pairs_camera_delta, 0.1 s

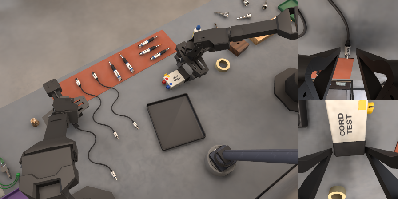R 147 -110 1084, -9 44 89, -56 -77 32, 66. L -290 66 980, -19 25 95, -82 49 -29, 32. Camera 936, 5 -45 -89

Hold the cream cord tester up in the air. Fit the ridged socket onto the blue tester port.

R: position x=+1 y=+3 z=+7 rotation rx=-0.1 ry=+0.1 rz=+0.0 | L: position x=+0 y=+2 z=+4
